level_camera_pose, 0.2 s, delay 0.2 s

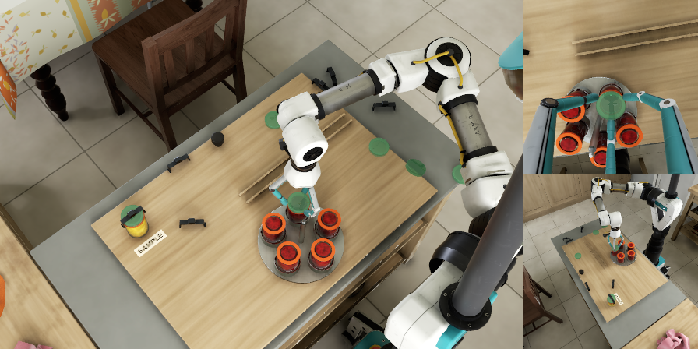R 90 1355 665, 0 100 0, 100 0 4, 54, tips 0 -33 199, 29 16 199, -29 17 199. Base. Camera 1461, 0 88 48, 100 0 0
R523839416500600500600500504054t500500500i500500500m500500500 B500500500

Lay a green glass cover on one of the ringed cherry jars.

R522831416500600500600500504062t500495500i505502500m495503500
